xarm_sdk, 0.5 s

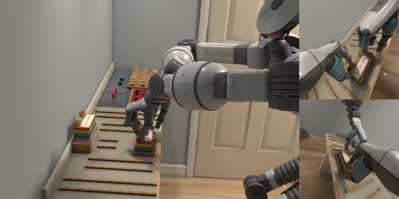R 643 118 68, 13 25 -96, 55 78 28, 17, tips 22 32 153, 23 84 154, 9 54 93. L 694 232 78, 0 -3 -100, -82 57 -2, 9, tips 9 -37 153, 35 -78 155, 8 -56 97. Base. Camera 616 1489 681, 3 -94 -35, -100 -5 4
right.set_servo_cartesian([642.9, 117.9, 67.9, 163.9, -2.2, 145.4])
right.set_gripper_position(119)
right.move_thumb(22.0, 32.2, 152.9)
right.move_index(22.7, 84.1, 154.2)
right.move_middle(8.8, 54.4, 92.8)
left.set_servo_cartesian([694.3, 232.4, 78.1, -179.1, -1.7, -124.7])
left.set_gripper_position(63)
left.move_thumb(9.4, -37.4, 152.9)
left.move_index(35.4, -77.8, 154.6)
left.move_middle(7.9, -55.5, 97.3)
base.move(0.0, 0.0, 0.0)

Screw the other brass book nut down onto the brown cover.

right.set_servo_cartesian([643.1, 117.7, 63.3, 164.7, -2.2, 145.3])
right.set_gripper_position(107)
right.move_thumb(21.8, 32.1, 152.9)
right.move_index(22.7, 81.7, 153.8)
right.move_middle(8.7, 54.3, 92.8)
left.set_servo_cartesian([694.8, 232.5, 77.7, -179.1, -1.7, -124.7])
left.set_gripper_position(0)
left.move_thumb(22.8, -47.6, 150.3)
left.move_index(25.1, -66.8, 151.9)
left.move_middle(7.9, -55.5, 96.5)
